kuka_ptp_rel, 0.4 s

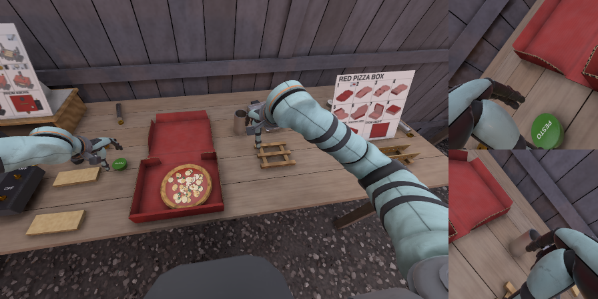R joints 51 46 -30 123 83 -122 92, 487 -155 176, 0 0 -100, 99 14 0, 61, tips 13 -11 103, 12 89 104, 5 37 62. L joints 79 81 -94 104 68 -37 61, 535 322 68, 0 0 -100, -98 20 0, 76, tips 13 5 104, 18 -84 106, 3 -84 105. Torso joints 250. Base. Head -8 44. Camera 135 -11 551, 62 -10 -78, -14 -99 2

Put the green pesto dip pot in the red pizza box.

R: PTP_REL {A1 0.02, A2 0.02, A3 0.00, A4 0.04, A5 0.04, A6 -0.04, A7 0.05}
L: PTP_REL {A1 -3.27, A2 -4.14, A3 -1.59, A4 -4.95, A5 -5.76, A6 4.75, A7 1.31}
L: GRIP(76.0)
